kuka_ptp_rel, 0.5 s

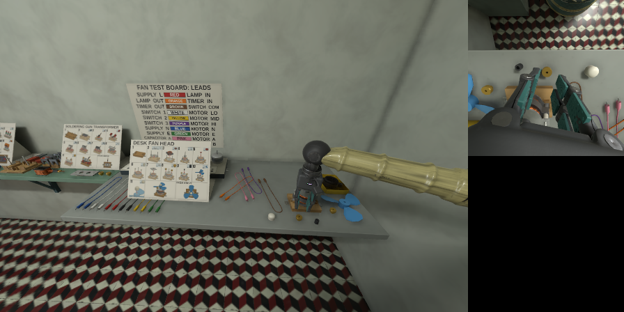R joints 109 62 79 119 100 91 -103, 629 -280 92, 0 0 -100, 35 94 0, 32. Torso joints 481. Base. Camera 142 0 559, 89 1 -46, 1 -100 0

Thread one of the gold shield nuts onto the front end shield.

PTP_REL {A1 -3.43, A2 0.25, A3 -0.39, A4 1.27, A5 -3.39, A6 -2.14, A7 -17.84}
